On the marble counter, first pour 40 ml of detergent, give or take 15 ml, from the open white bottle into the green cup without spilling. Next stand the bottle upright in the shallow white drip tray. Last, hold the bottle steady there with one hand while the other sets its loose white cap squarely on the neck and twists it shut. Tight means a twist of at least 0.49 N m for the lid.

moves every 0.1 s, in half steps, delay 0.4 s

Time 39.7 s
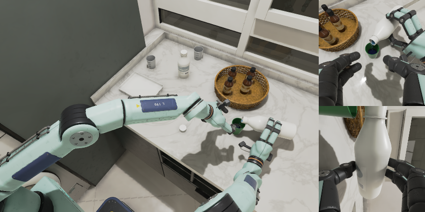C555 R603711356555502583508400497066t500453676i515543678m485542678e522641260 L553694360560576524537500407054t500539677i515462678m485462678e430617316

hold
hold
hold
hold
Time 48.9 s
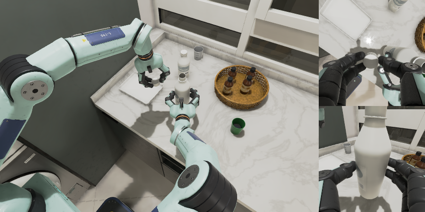C555 R504694400505527596600499495066t500453676i515543678m485542678e509612272 L475668403510599514598488514028t500526676i515475678m485475678e406584331

R404506548500490500500e449516547 L458470539495484502500
R406506547500490500500e447518546 L458474541495484502500
R405506548500490500500e446520543 L461486538493486501500
R409508545500490500500e448524539 L465498533493488501500
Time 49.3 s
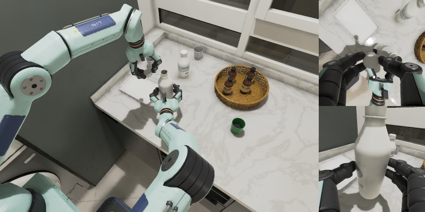C555 R484697411498527596600499502066t500454676i515543678m485542678e500616282 L467661411508599513596489527028t500526676i515475678m485475678e403584335

R421520537500490500500e454532535 L472516528492490503500
R441534528 L481532520492492503500
R470544516500496500500 L491544512494496504500
R490544504 L499546504497498503500
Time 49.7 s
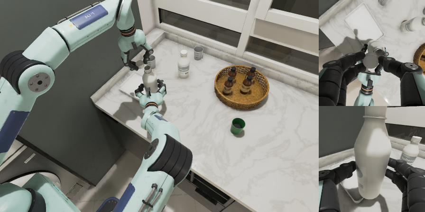C555 R464699421491527596600499510066t500453676i515543678m485542678e489620292 L458656419506599509592491538028t500526676i515475678m485475678e401589342

R501532498 L503536499497500501500
R501518498 L501524496497500501500
L498512499
hold
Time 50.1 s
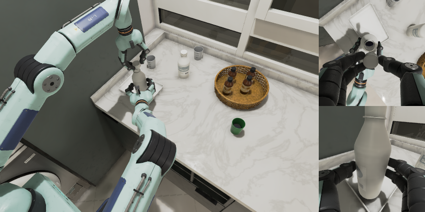C555 R450705428486527595599499515066t500453676i515543678m485542678e481628298 L453662424503600504590495543028t500526676i515475678m485475678e401599348

hold
L500498500
L499498502
L494504510500496500500
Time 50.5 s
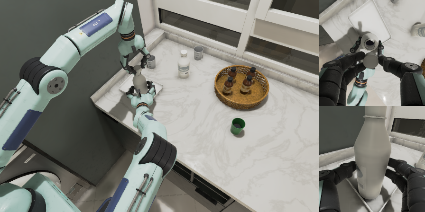C555 R450710428486527595599499515066t500454676i515543678m485542678e481632299 L453668424502600503590497544028t500526676i515475678m485475678e402601349

L490510520500492500500
L486514525500490500500
L486514525500492500500
L487516521500494500500
